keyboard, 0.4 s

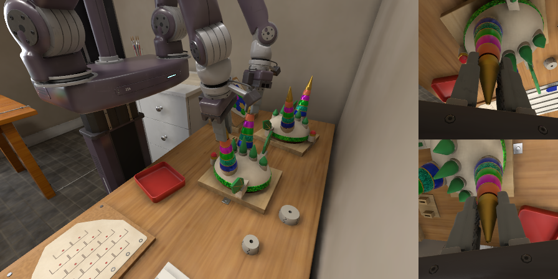R 33 250 451, 14 97 22, -48 26 -84, 23. L 137 252 617, -14 97 -22, 41 -14 -90, 24. Base. Camera 1251, -1 51 86, 100 3 0

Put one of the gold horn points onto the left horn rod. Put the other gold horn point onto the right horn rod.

R> f1 k2 q12 l3 z13 L> f1 i2 q12 j3 z12
